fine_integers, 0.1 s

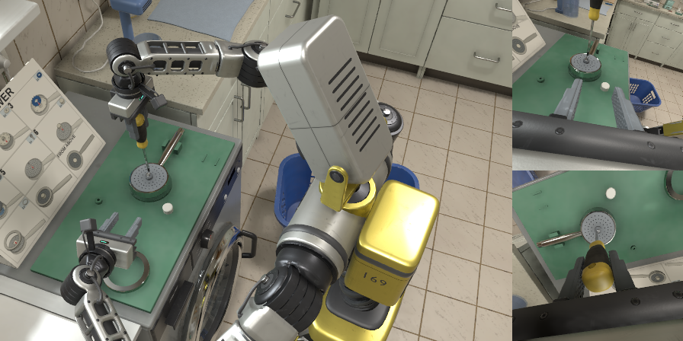R 548 -38 1081, -1 -1 -100, -9 100 0, 33. L 468 145 994, 23 -91 -34, -97 -25 0, 44. Base. Camera -57 604 1996, 26 -57 -78, -89 -46 3
54847,-3838,108095,1421,-31330,80,3299,46775,14540,99373,16742,-13020,11760,4358,0,0,0

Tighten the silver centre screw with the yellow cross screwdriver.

54771,-3638,107895,1422,-31344,-55,2302,46766,14541,99374,16740,-13018,11760,4358,0,-1,-3
